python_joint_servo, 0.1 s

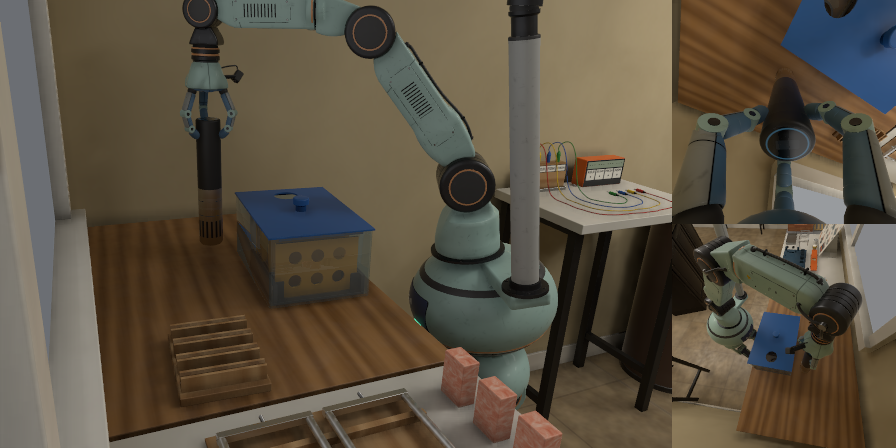R joints 11 22 61 2 88 -116, 535 -95 313, 1 0 -100, -26 97 0, 46, tips 0 -28 146, 29 17 146, -27 16 146. Torso joints 252. Base. Camera 384 1204 553, -10 -94 -33, -99 10 4
arm.servo_j([0.186, 0.387, 1.060, 0.031, 1.535, -2.020])
arm.gripper.move(0.046)
arm.move_thumb(0.000, -0.028, 0.146)
arm.move_index(0.029, 0.017, 0.146)
arm.move_middle(-0.027, 0.016, 0.146)
torso.move(0.252)
base.move(0.000, 0.000, 0.000)

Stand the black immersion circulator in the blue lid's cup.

arm.servo_j([0.188, 0.402, 0.889, 0.032, 1.691, -2.018])
arm.gripper.move(0.031)
arm.move_thumb(0.000, 0.001, 0.130)
arm.move_index(-0.011, -0.006, 0.120)
arm.move_middle(0.011, -0.006, 0.120)
